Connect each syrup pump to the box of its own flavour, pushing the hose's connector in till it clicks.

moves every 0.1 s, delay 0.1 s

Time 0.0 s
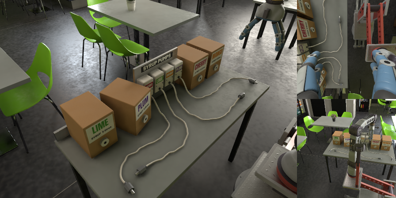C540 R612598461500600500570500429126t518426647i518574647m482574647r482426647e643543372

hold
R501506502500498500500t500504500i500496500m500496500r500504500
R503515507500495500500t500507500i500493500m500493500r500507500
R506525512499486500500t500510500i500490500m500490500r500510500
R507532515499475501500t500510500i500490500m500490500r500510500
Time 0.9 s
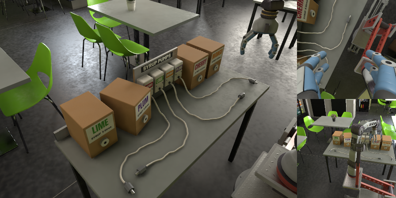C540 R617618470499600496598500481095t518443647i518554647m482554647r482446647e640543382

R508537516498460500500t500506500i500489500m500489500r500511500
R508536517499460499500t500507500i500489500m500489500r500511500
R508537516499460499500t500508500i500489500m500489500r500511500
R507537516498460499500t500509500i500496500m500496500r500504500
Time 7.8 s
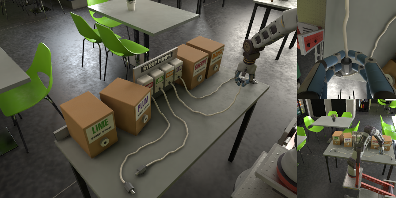C540 R632683513506599515407500538005t518491647i518511648m482519646r482481646e637563432

R499502541499463500500
R498505541499462500500
R495507541500462500500
R492510540500462500500
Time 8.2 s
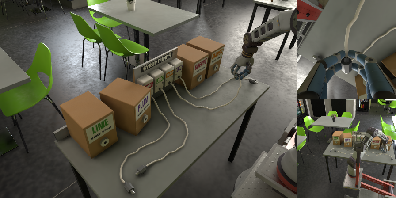C540 R632684530498599515401500487005t518491647i518511648m482519646r482481646e638573443

R491512538500463500500
R489514533500467500500
R489513527500473500500
R489511519500482500500
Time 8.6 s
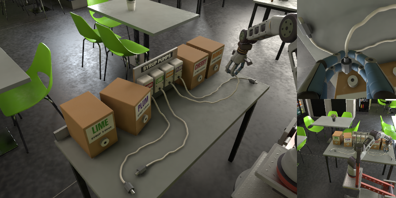C540 R628689545491599512418500442005t518491647i518511648m482519646r482481646e638586455

R491509513500491500500
hold
R498501502
hold
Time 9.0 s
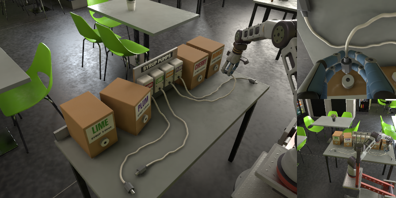C540 R625691549490599510426499433005t518491647i518511648m482519646r482481646e637590458

hold
R500500500
R500500500500499499500
R500500501
R497501503
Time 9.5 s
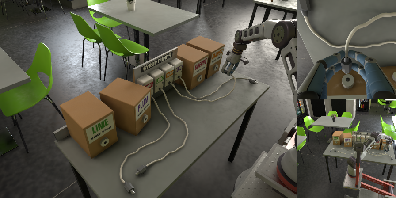C540 R625691549491599510426500433005t518491647i518511648m482519646r482481646e637590458

R494501506
R491501507501499501500
R491501508
R491501508
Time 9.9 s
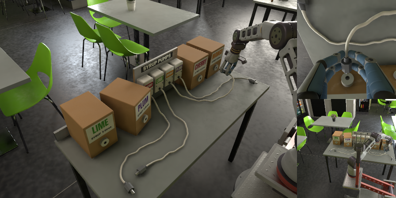C540 R622692552490599511426500432005t518491647i518511648m482519646r482481646e635593459

R492501508
R493500507
R493500507
R493499507
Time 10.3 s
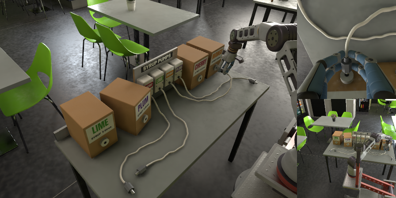C540 R618692555490599511426500432005t518491647i518511648m482519646r482481646e634596461

R494500507
R496500505
hold
hold
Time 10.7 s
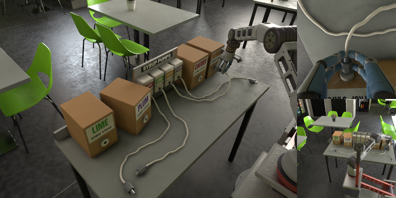C540 R617692557490599511426500432005t518491647i518511648m482519646r482481646e633598462

R498500501
hold
R495500504
R492500507
R489500510
R490500509
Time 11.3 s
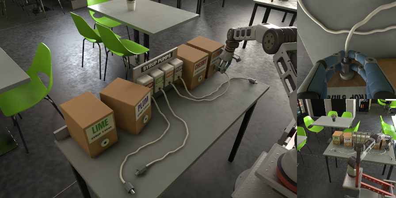C540 R616692558490599511426500432005t518491647i518511648m482519646r482481646e632600463

R491500508
hold
hold
R497500501
R500500498
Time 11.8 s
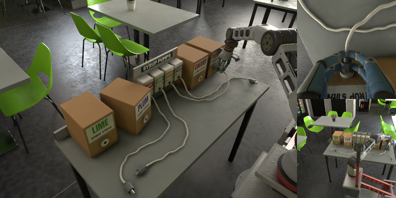C540 R615692559490599510427500432005t518491647i518511648m482519645r482481646e632601463

R501500498
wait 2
Ri500447453m500451464r500550463
Rt500528481i500458469m500460476r500541475
Rt500505495i500487491m500484494r500517493
Rt500487499i500511498m500504500r500497500
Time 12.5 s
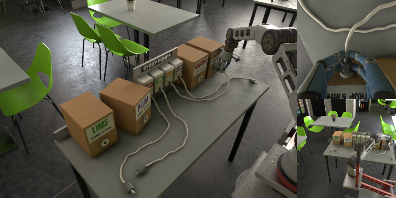C540 R615692559490599511426500432005t518490647i518511647m482519646r482480646e632600463

Rt500484500i500516499m500507501r500494500
Rt500483501i500518500m500508501
Rt500493501i500511501m500506501r500495500
Ri500503501m500502501r500499501
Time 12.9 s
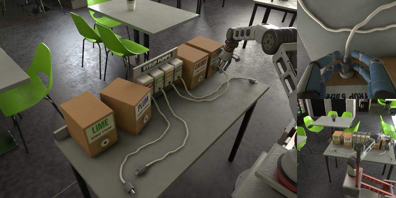C540 R615692559490599511427500432036t518474646i518525646m482525646r482475646e632600463

Rt500502500i500499501
Rm500499500r500501500
R500501500
Ri500499500
hold
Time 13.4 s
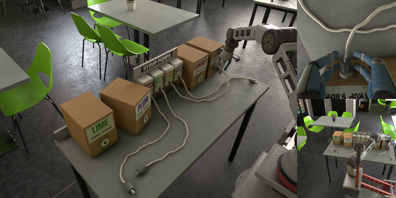C540 R615692559490599511427500432035t518475646i518526647m482526647r482475647e632600463

R500498500t500498500i500502500m500502500r500498500
R502490498t500495500i500505500m500505500r500495500
R504479493t500491500i500509500m500508500r500491500
R501468479500499500500t500491500i500509500m500509500r500490500
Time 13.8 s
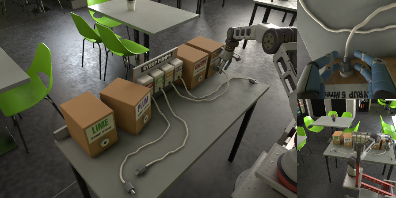C540 R616688557490599511427500432044t518470647i518530647m482530647r482471647e633597461

R494463464500497500500r500493500
R482469449500492500500
R471480441500488500500i500502500
R463488438499485500500t500499500
